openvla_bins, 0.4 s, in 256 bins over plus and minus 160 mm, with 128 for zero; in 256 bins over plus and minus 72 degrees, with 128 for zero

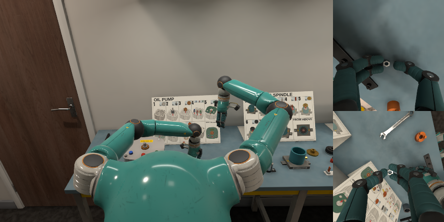R 298 71 1174, 7 88 47, -49 43 -75, 2, tips 0 -10 146, 12 8 147, -12 9 147. L 152 303 1188, 7 89 46, 57 -41 71, 18, tips 0 18 129, 12 -17 131, -12 -17 131. Base. Camera 828, -6 -89 -46

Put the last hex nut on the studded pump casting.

128 128 128 128 128 128 0 128 128 128 128 128 128 128 128 128 128 130 129 128 128 128 27 128 125 128 128 131 129 128 131 128 128 128 128
